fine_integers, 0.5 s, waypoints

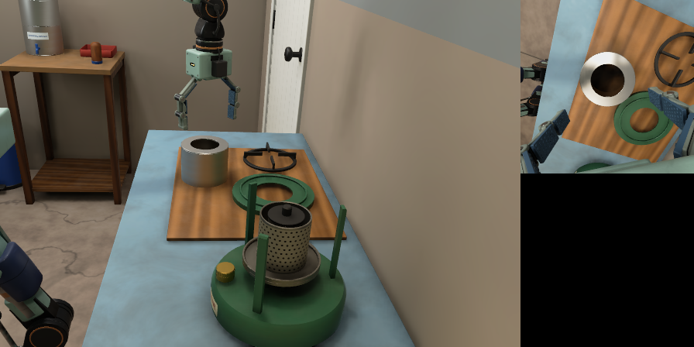R 512 295 175, 1 -1 -100, 81 58 0, 138. Base. Camera 497 -784 568, 13 89 -44, 99 -11 7
51247,29498,17480,14324,27836,-116,13791,0,0,0

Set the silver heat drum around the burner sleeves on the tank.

50531,31927,14171,14388,27925,-39,13792,-18,-20,-1
